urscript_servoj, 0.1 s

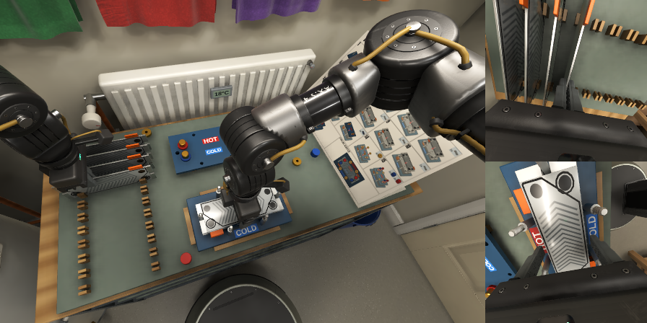R joints 84 2 -115 100 -66 -10 -82, 420 -36 67, -1 0 -100, -100 1 1, 88. L joints 92 27 -125 79 -56 8 53, 581 290 87, 0 0 -100, -100 0 0, 3. Torso joints 816. Base. Camera 267 73 638, 42 -25 -87, -32 -94 12
servoj([1.4660, 0.0400, -2.0001, 1.7465, -1.1591, -0.1711, -1.4388]) # right
rq_move(50) # right
servoj([1.6044, 0.4762, -2.1841, 1.3810, -0.9853, 0.1333, 0.9314]) # left
rq_move(248) # left
set_torso([0.816])
set_base([0.000, 0.000, 0.0000])

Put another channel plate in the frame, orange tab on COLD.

servoj([1.5443, 0.0538, -1.9439, 1.8309, -1.2132, -0.1153, -1.3622]) # right
servoj([1.6680, 0.4945, -2.1632, 1.4290, -1.0465, 0.1703, 0.9457]) # left
rq_move(255) # left
set_base([0.000, 0.000, 0.0001])
